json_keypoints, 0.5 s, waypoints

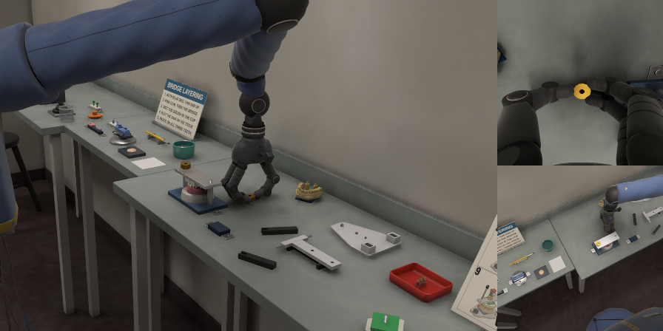R 743 -160 822, 0 0 -100, -100 6 0, 18, tips 0 -21 158, 15 20 159, -15 19 159. Camera -23 -1301 1413, 52 78 -34, 84 -54 4
{"arm": {"points": [742.4, -159.4, 941.7, 761.6, -160.9, 821.8, 724.2, -158.5, 821.7], "thumb": [0.0, -20.7, 157.6], "index": [15.2, 19.8, 159.4], "middle": [-15.2, 18.9, 159.3]}}

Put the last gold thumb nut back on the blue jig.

{"arm": {"points": [743.0, -158.7, 981.7, 754.0, -156.3, 861.7, 732.5, -162.9, 861.7], "thumb": [0.0, -15.8, 156.4], "index": [15.2, 14.8, 157.4], "middle": [-15.2, 13.9, 157.5]}}
